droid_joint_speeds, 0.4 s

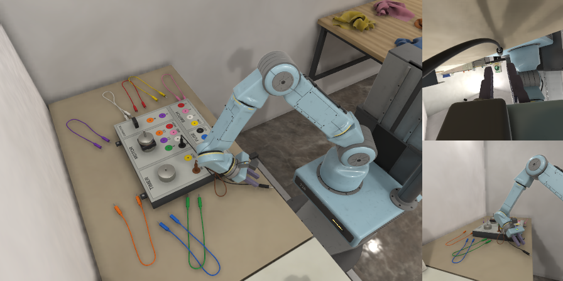R joints 35 41 16 110 -21 95 -11, 387 -95 44, -60 51 -61, -65 -76 0, 23. Torso joints 428. Base. Camera 795 353 918, -32 -59 -74, -87 49 -2

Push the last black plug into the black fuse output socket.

[0.00, 0.01, -0.03, 0.16, 0.08, -0.21, 0.04, 0.68, 0.000, 0.000, 0.000, 0.000]
